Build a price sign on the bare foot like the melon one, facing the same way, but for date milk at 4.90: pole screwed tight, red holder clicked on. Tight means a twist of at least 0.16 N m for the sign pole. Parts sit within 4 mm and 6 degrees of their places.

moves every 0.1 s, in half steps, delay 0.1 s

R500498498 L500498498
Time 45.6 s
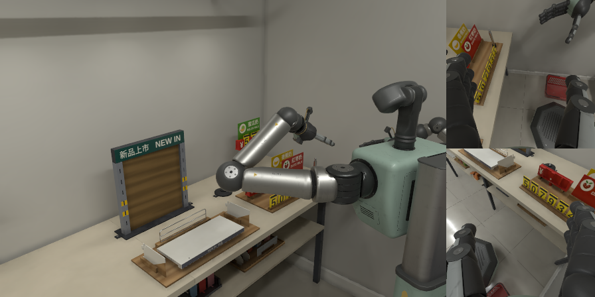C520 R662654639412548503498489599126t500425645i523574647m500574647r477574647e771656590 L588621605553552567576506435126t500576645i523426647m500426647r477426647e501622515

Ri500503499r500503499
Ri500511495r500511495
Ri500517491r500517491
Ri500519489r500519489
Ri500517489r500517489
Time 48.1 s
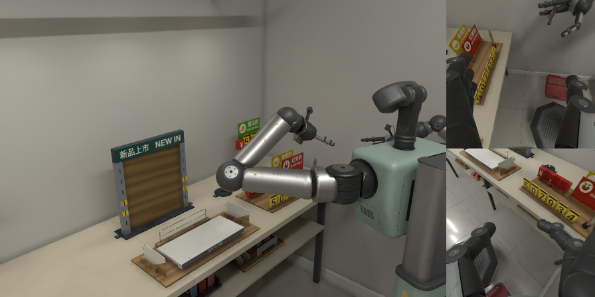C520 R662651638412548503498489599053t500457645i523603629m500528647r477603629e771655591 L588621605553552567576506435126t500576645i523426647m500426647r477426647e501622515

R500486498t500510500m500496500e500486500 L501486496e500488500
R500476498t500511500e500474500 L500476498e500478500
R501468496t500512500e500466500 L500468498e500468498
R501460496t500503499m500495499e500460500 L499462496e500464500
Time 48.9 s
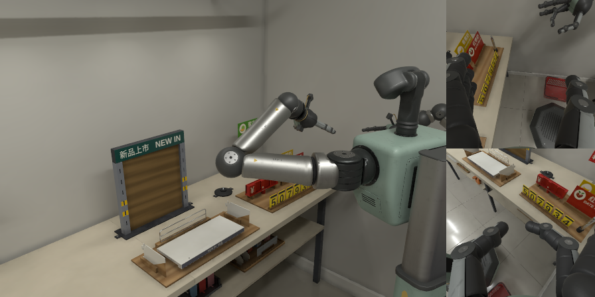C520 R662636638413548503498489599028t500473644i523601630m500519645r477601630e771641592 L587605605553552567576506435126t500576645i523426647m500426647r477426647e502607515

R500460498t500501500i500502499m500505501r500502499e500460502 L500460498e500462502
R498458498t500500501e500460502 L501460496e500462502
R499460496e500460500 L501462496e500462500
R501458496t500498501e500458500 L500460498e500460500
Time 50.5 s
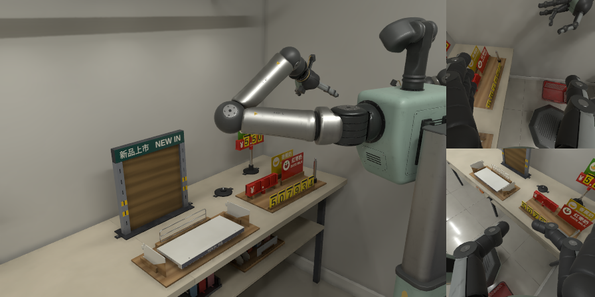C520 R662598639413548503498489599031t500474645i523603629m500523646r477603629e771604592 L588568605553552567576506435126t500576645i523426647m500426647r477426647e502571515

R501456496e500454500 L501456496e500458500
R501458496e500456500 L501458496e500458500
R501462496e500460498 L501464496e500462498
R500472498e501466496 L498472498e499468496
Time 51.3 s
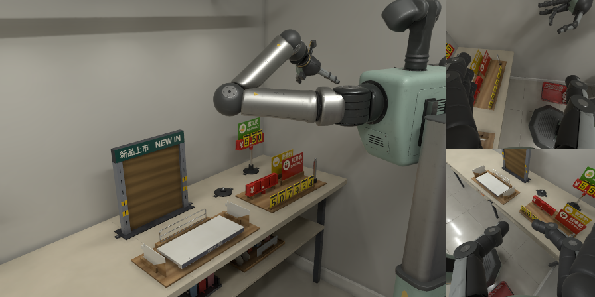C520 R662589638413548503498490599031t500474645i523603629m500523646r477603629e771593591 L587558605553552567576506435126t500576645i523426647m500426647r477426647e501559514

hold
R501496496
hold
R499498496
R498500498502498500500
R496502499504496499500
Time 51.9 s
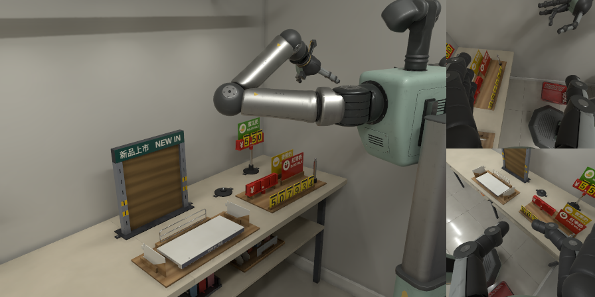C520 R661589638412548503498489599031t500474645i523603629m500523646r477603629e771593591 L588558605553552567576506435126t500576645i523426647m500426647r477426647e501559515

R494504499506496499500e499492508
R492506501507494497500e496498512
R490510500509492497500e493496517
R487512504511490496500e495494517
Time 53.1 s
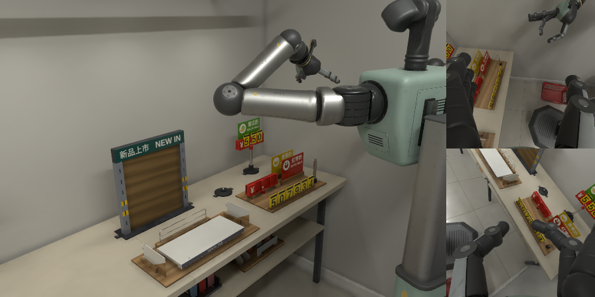C520 R654601643419558497471463588031t500474645i523603629m500523646r477603629e767587602 L587558605553552567576506435126t500576645i523426647m500426647r477426647e501559515

R498540510524480488500e495476519
R504544511525480486500e495476517
R510548514525480484500e495474517
R516550515525480482500e495474517
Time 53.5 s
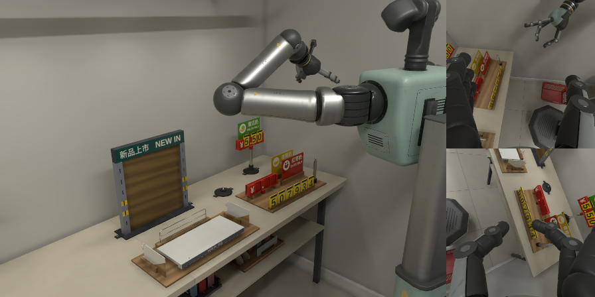C520 R654611646426567497454452574031t500474645i523603629m500523646r477603629e766582606 L588558605553552567576506435126t500576645i523426647m500426647r477426647e501559514

R524552516525478482500e498472514
R532554517526478480500e498470512
R540554517526478480500e501470506
R548554518524476480500e502476502
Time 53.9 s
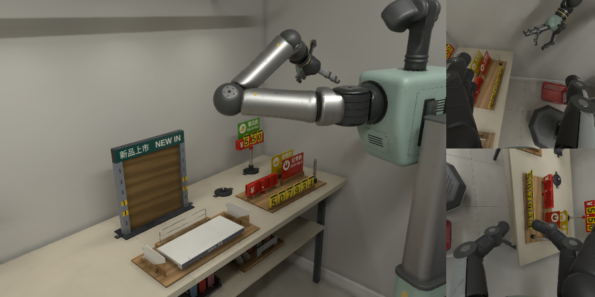C520 R659623650436577499436447556031t500474645i523603629m500523646r477603629e766575608 L587558605553552567576506435126t500576645i523426647m500426647r477426647e501559514

R554556517524476478500e502478502
R562556518522478477500e502482502
R568554515520478477500e504484499
R575552512518478477500e507484495
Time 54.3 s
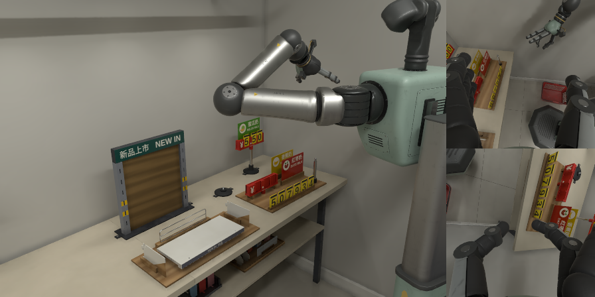C520 R672636655449586502420451534031t500474645i523603629m500523646r477603629e767570607 L588558605553552567576506435126t500576645i523426647m500426647r477426647e501559514

R579552511516476476500e508484491
R584550508514478476500
R585546504514478476500
R587544498512478478500
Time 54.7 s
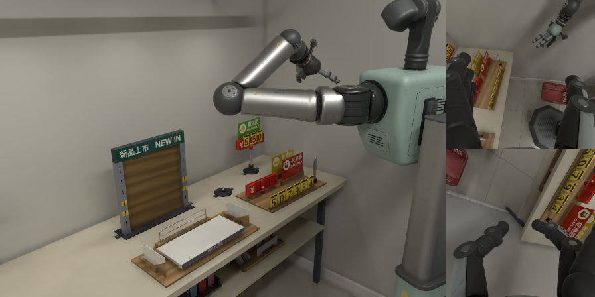C520 R691649658466594506407465512031t500474645i523603629m500523646r477603629e769565604 L588558605553552567576506435126t500576645i523426647m500426647r477426647e501559514

R588542494508480479500e510488486
R586540492506480479500
R583538487505480481500
R578536482503482482500
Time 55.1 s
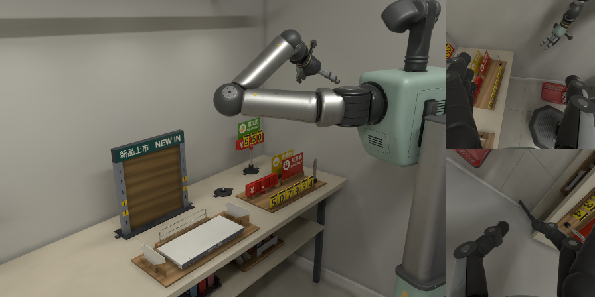C520 R708657657477597506403478497031t500474645i523603629m500523646r477603629e771561600 L588558605553552567576506435126t500576645i523426647m500426647r477426647e501559515

R577534478501484482500
R571532475500484486500e509498485
R565530474500484488500e514516478
R559528475500484488500e515542472 Le500500502
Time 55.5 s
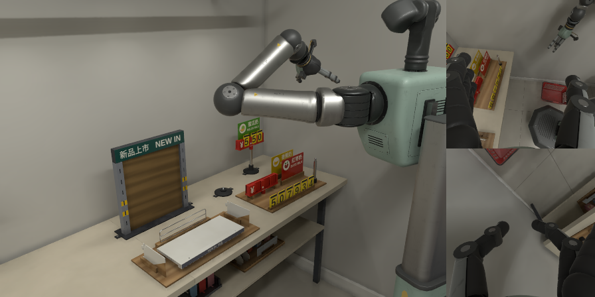C520 R724665653488599505402489485031t500474645i523603629m500523646r477603629e773560596 L588558605553552567576506435126t500576645i523426647m500426647r477426647e501559515

R556528471498486488500e512536476 Le500500502
R554528468496486489500e509520481 L498498498
R550528468496486489500e506512487
R537522474497488493500e504510488
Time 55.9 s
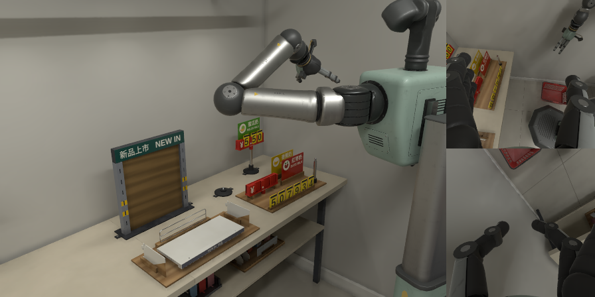C520 R736671648495600502403496475031t500474645i523603629m500523646r477603629e775564592 L588558605553552567576506435126t500576645i523426647m500426647r477426647e501559515

R528516478497490495500e504508490 Le501504506
R521512481497494495500e503506494 Le497502504
R517508485499496496500e501504496
R512506488498496498500 Le497498495
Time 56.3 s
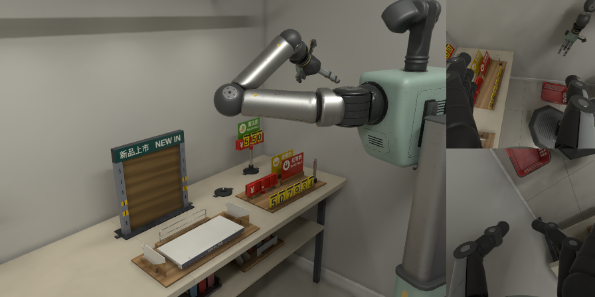C520 R742674645499600500405499468031t500474645i523603629m500523646r477603629e776565590 L588558605553552567576506435126t500576645i523426647m500426647r477426647e501559515

hold
R501498496
hold
hold
hold
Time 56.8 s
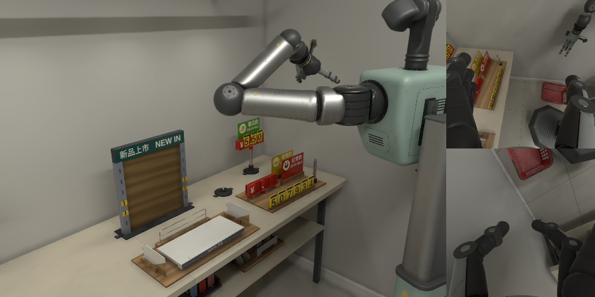C520 R743675644499600499405499467031t500474645i523603629m500523646r477603629e776565589 L588558605553552567576506435126t500576645i523426647m500426647r477426647e501559515

hold
B502501502
B508503506
B517506512
B526509519
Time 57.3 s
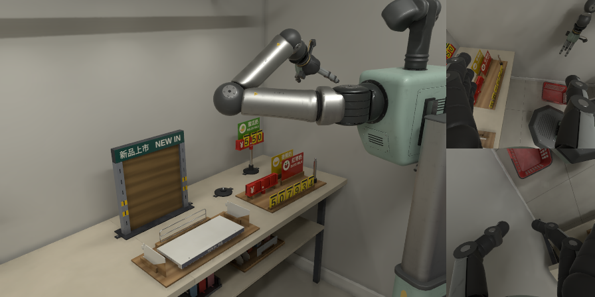C520 R739675647499600500406499466031t500474645i523603629m500523646r477603629e772565594 L585558605551552568577507437126t500576645i523426647m500426647r477426647e499559515

B535512526
B541515531
B547518535
B551519538
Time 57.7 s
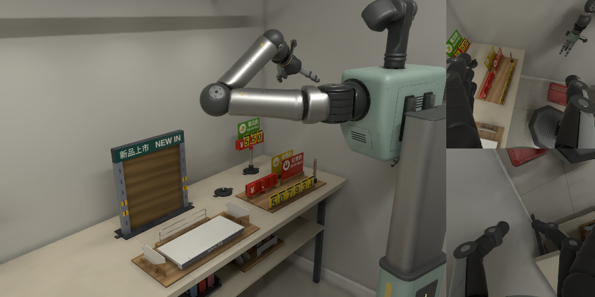C520 R713675668499600499410499457031t500474645i523603629m500523646r477603629e752565618 L562558613545552573583506444126t500576645i523426647m500426647r477426647e487559513

B555521541
B557522543
B558522544
B556521543
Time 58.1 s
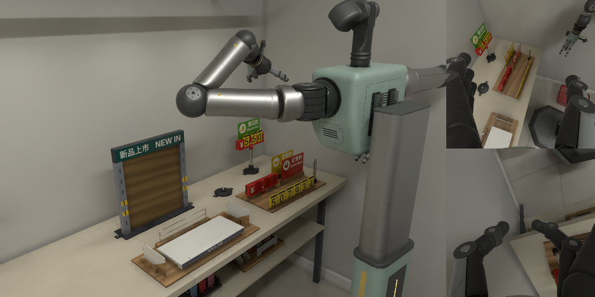C520 R673675693500600499416499446031t500474645i523603629m500523646r477603629e719565648 L531558619536552578589506455126t500576645i523426647m500426647r477426647e469559510

B554521542
B551520539
B547518535
B541515531
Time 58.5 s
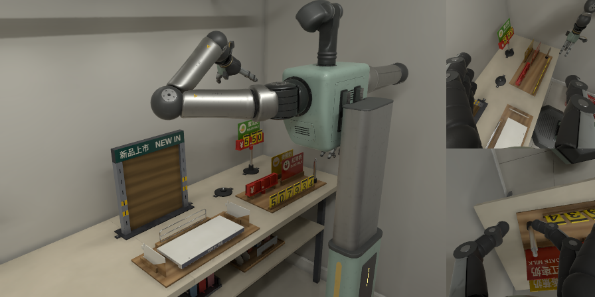C520 R634675710500600499423499437031t500474645i523603629m500523646r477603629e685565671 L502558620526552581594506466126t500576645i523426647m500426647r477426647e453559505

B534512526
B526509520
B517506512
B508503506
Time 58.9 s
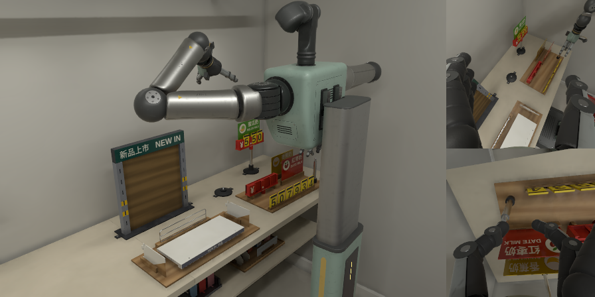C520 R613675718500600499427500432031t500474645i523603629m500523646r477603629e667565681 L486558620521552583596506472126t500576645i523426647m500426647r477426647e446559502

hold
hold
hold
hold
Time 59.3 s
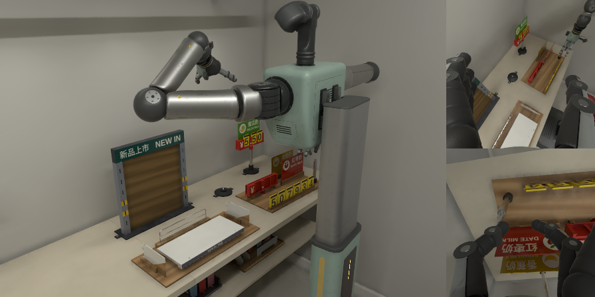C520 R614675718499600499427499432031t500474645i523603629m500523646r477603629e666565682 L488558619521552583596507472126t500576645i523426647m500426647r477426647e445559501

hold
hold
hold
hold
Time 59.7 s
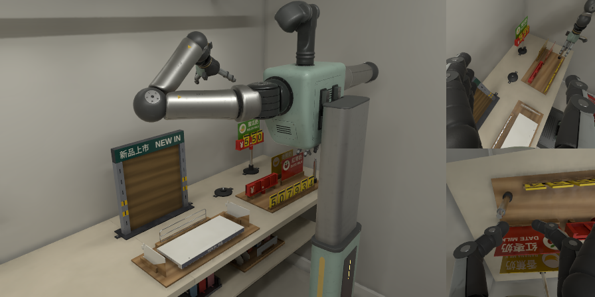C520 R612675718500600499427499432031t500474645i523603629m500523646r477603629e665565682 L486558620521552583596506472126t500576645i523426647m500426647r477426647e445559502

hold
R511498508
R519500519t500502500m500498500
R529506531t500508498i500498502m500488497r500498502
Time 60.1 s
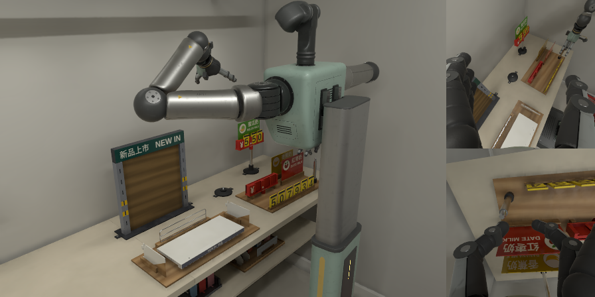C520 R615675720500600499427499432031t500474645i523603629m500523646r477603629e666565682 L487558619521552583596507472126t500576645i523426647m500426647r477426647e445559502

R533516536t500501500i500499500m500499500r500499500
R526538525502500500500t500508498i500498501m500489497r500498501
R513558508t500498501i500501499m500505502r500501499
R504564499502500502500i500504496r500504496
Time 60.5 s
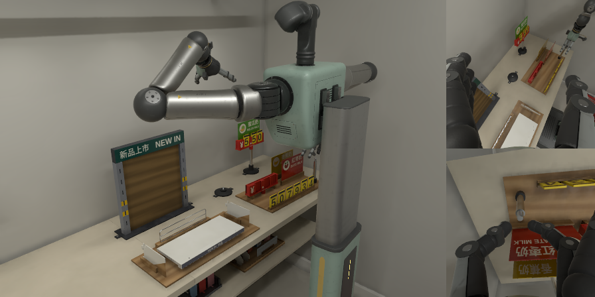C520 R620684726499600499427499432018t500480644i523598633m500515645r477598633e663566685 L487558619521552583596506472126t500576645i523426647m500426647r477426647e445559502

R500562498i500504496r500504496
R501554496502498500500i500504496r500504496
R501542496
R502528498502500500500i500504496r500504496
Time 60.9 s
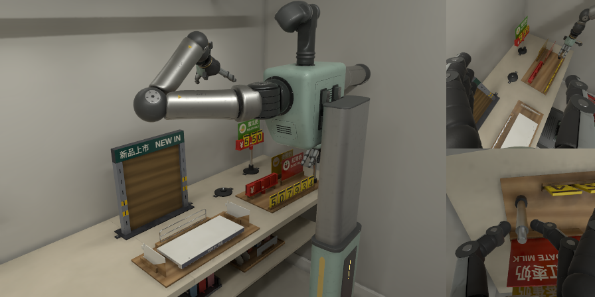C520 R619696726499600500427499431027t500477645i523599633m500522647r477599633e657568689 L487558620521552583596506472126t500576645i523426647m500426647r477426647e445559502

R502516498
R501506496
hold
Ri500504496r500504496
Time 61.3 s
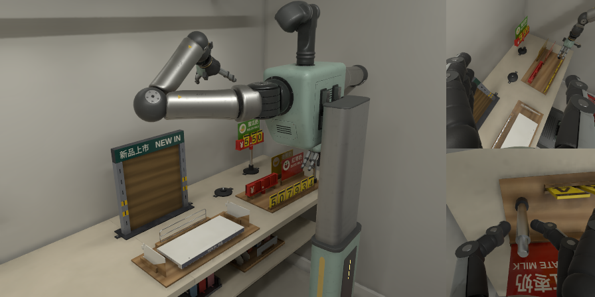C520 R620698726498600500427499431027t500477645i523598633m500522647r477598633e656569690 L487558619521552583596507472126t500576645i523426647m500426647r477426647e445559502

R500498498
Rt500502500m500498500
R496498497t500505500m500494500
R494498497
R496498497500502502500t500505500m500494500
Rt500505500m500494500
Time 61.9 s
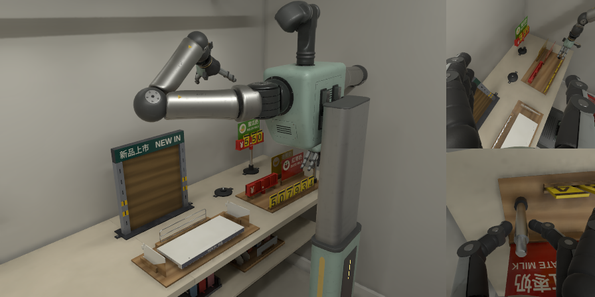C520 R619698726498600500427498432018t500481645i523598633m500516647r477598633e656569690 L487558619521552583596506472126t500576645i523426647m500426647r477426647e445559502

R500498498500500500500t500505500m500494500
Rt500504498i500504496m500492497r500504496
R500498498t500514494i500502498m500477489r500502498
Rt500524488i500499501m500465478r500499501
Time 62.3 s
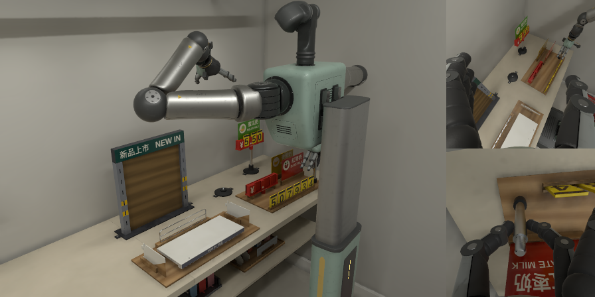C520 R619698726498600500427498432013t500483645i523598633m500514647r477598633e656569691 L487558619521552583596506472126t500576645i523426647m500426647r477426647e445559502

R501494496t500527485i500496503m500462474r500496503
R501482496t500527486i500495504m500461475r500495504
R500466498t500525487i500494504m500464478r500494504
R498448498500498500500t500518492i500493505m500472485r500493505
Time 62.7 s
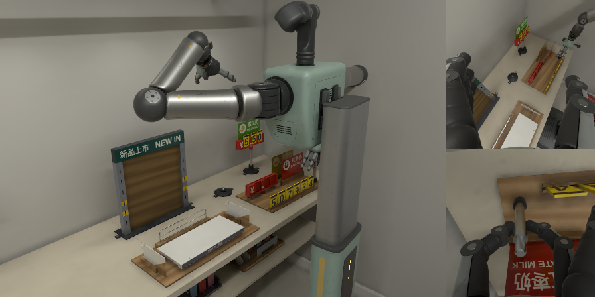C520 R619695726498600500427498432011t500484644i523593637m500513646r477593637e658568689 L487558620521552583596506472126t500576645i523426647m500426647r477426647e445559502

R495432495500494500500t500512495m500480491
R483420491500484500500t500515494i500495503m500477489r500495503
R474414488500474500500t500518493i500499500m500473486r500499500e522492477
R464424484500466500500t500520491m500469483e514500486
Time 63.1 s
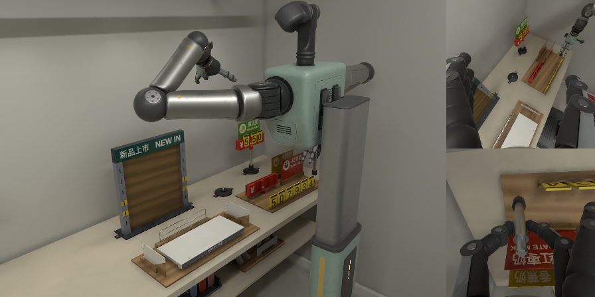C520 R616679725498600500435499424012t500484644i523586642m500513646r477586642e664565684 L487558619521552583596507472126t500576645i523426647m500426647r477426647e445559502

R459442481498464500500t500523489i500499501m500466480r500499501
R451456480498462500500t500525487i500495502m500462476r500495502
R445466479498462500500t500526486i500496502m500461475r500496502
R439476476500462500500i500499500r500499500
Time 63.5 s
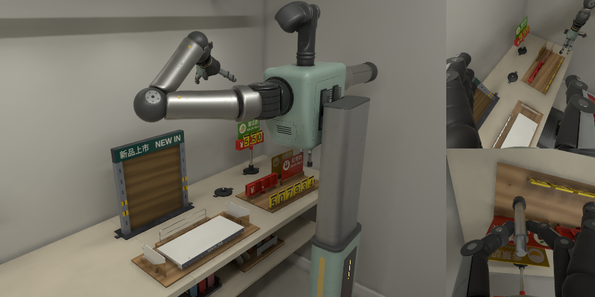C520 R608670721498600499456498410011t500484644i523584643m500513646r477584643e663565685 L487558619521552583596506472126t500576645i523426647m500426647r477426647e445559502

R437484473500462500500i500497501r500497501
R438490472500464500500
R438496472500464502500
R436500471498462502500i500496502r500496502
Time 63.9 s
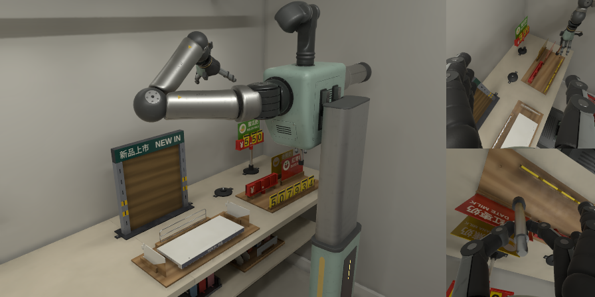C520 R594667716498600499482499402011t500485644i523581644m500513646r477581644e657566690 L487558619521552583596506472126t500576645i523426647m500426647r477426647e445559502

R436500473498462500500
R436500473500462500500
R437500473500464500500
R437500473500464500500
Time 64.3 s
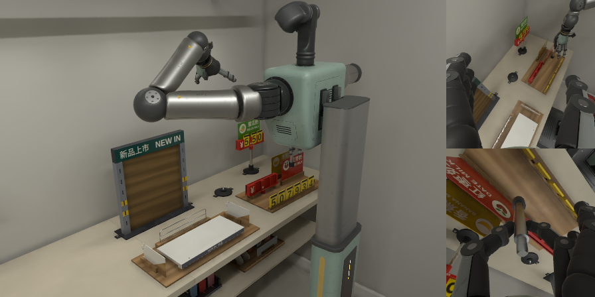C520 R580667711499600498511498401011t500485644i523578645m500513646r477578645e646568697 L487558620521552583596506472126t500576645i523426647m500426647r477426647e445559502

R437500473500462502500e444500529
R437502473500462502500
R435500475500462500500
R437502477500464500500
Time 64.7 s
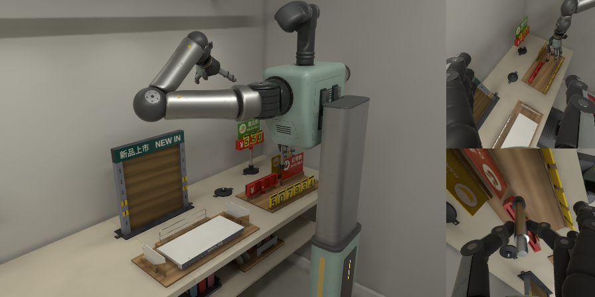C520 R565668705499600498542498409011t500485644i523577645m500513646r477577645e634569703 L487558619521552583596507472126t500576645i523426647m500426647r477426647e445559502

R434500481500464502500
R436500481500462500500
R436500481500462500500
R436500483500464502500
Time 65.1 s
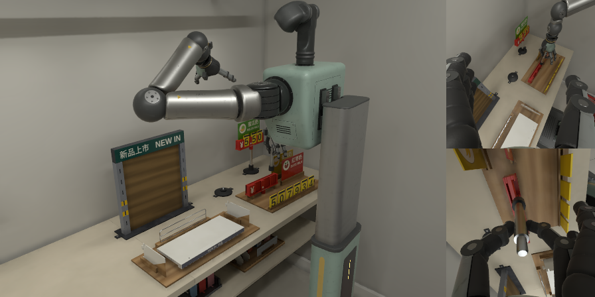C520 R553668702500600498563498422011t500485644i523577645m500513646r477577645e619571707 L487558619521552583596506472126t500576645i523426647m500426647r477426647e445559502

R436500485500464502500
R435500487500462500500
R433500491502462500500
R432500493502462502500
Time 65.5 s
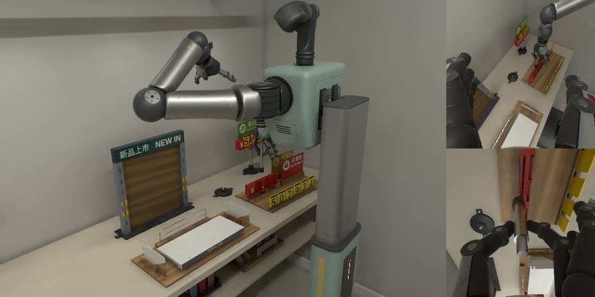C520 R538669699501600498582498443011t500485644i523577645m500513646r477577645e604572708 L487558619521552583596506472126t500576645i523426647m500426647r477426647e445559502

R434500493500464502500
R434500495500464500500
R436500497500462500500e422492491
R435500499502462502500
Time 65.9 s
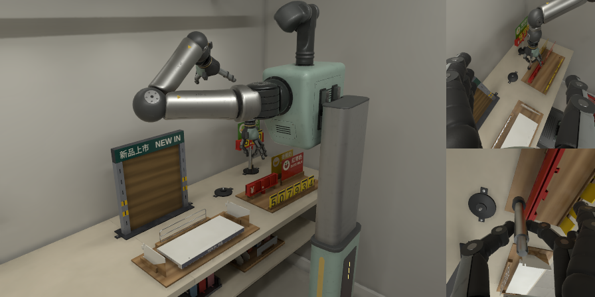C520 R523670698501600498595498468011t500485644i523577645m500513646r477577645e589572707 L487558619521552583596506472126t500576645i523426647m500426647r477426647e445559502

R435500501502462502500
R435500503500464500500
R435500503500464500500e423482475
R436502506500462502500e425480473
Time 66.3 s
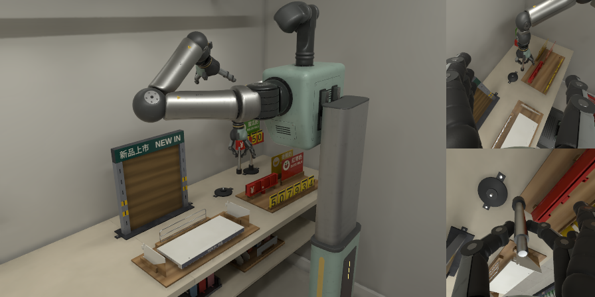C520 R509670699502600498600498495011t500485644i523577645m500513646r477577645e574570703 L487558619521552583596506472126t500576645i523426647m500426647r477426647e445559501

R434504505502462502500
R437518504502464500500
R439528504502466500500
R455544505500474502500
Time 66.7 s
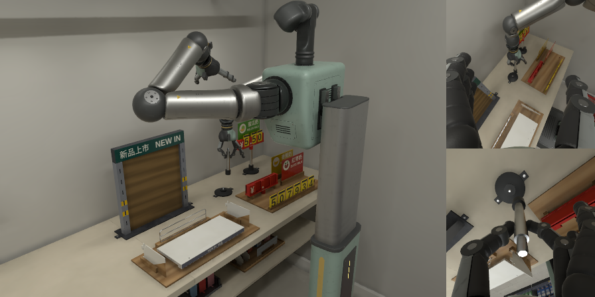C520 R494673700502600499597498523011t500485644i523577645m500513646r477577645e558570696 L487558619521552583596506472126t500576645i523426647m500426647r477426647e445559501

R471552503500482502500
R488550502502490500500
R496540499502494500500
R502530498
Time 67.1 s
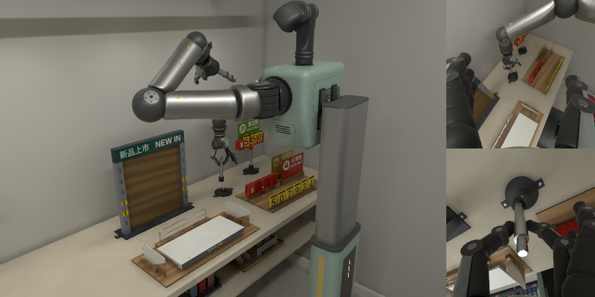C520 R488684701503600499594498535011t500485644i523577645m500513646r477577645e551577690 L486558619521552583596506472126t500576645i523426647m500426647r477426647e445559501

R504518499
R504508501
hold
hold
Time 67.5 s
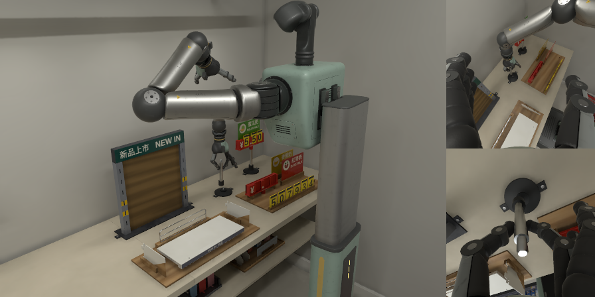C520 R488688701502600499594498535011t500485644i523577645m500513646r477577645e550579689 L487558619521552583596506472126t500576645i523426647m500426647r477426647e445559501

hold
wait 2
R506496501
hold
Rt500525487m500460474
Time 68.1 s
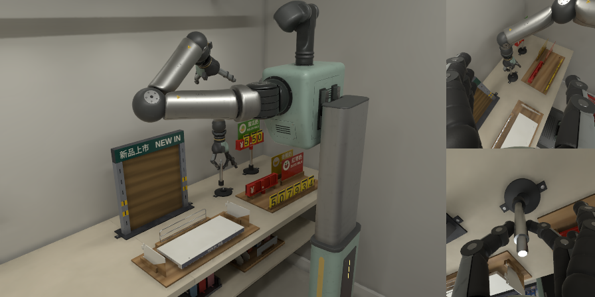C520 R488688701502600500594498535011t500485644i523577645m500513646r477577645e550579689 L486558619521552583596506472126t500576645i523426647m500426647r477426647e445559501

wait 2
R504498499
R511500498
R514502498
R514502498
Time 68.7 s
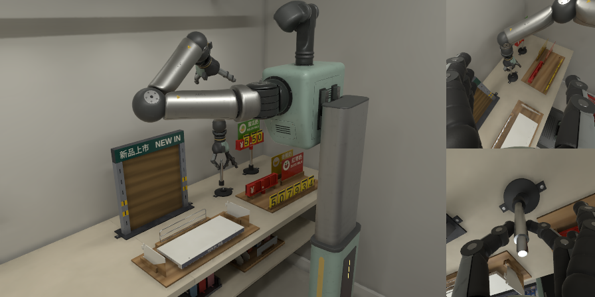C520 R489688701502600500594498535011t500485644i523577645m500513646r477577645e552579690 L486558619521552583596506472126t500576645i523426647m500426647r477426647e445559501

R512502498
R508504499
R504508501
R502510498
